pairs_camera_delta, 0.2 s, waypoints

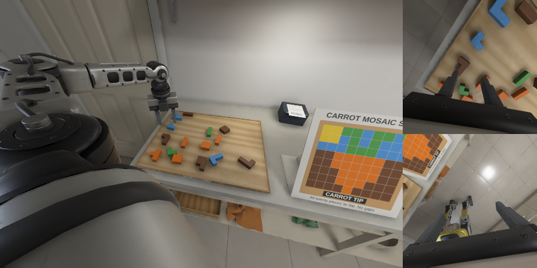R 414 116 24, 0 74 67, 66 50 -56, 110. L -149 -58 634, 1 74 67, 98 -16 15, 50. Base. Head 49 42. Camera 495, 0 -74 -67

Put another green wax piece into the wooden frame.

R: position x=+0 y=+0 z=+0 | L: position x=+8 y=+29 z=-16 | base forward=+0 left=+0 turn_left=+0.0 | head pan=-0.1 tilt=+0.0
